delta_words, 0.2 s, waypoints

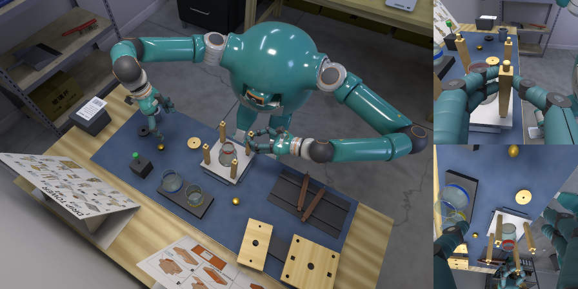R -192 710 533, 25 97 -4, 15 0 99, 100, tips 0 -59 145, 12 58 147, -12 58 147. L 105 780 517, -82 33 46, 49 1 87, 11, tips 0 14 144, 12 -14 146, -12 -14 146. Base. Camera 943, -2 85 53, 100 3 0

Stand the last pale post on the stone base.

R open 1t500500500i500500500m500501500 L left 1 down 4 close 11t500473485i500525488m500525488 B500500500
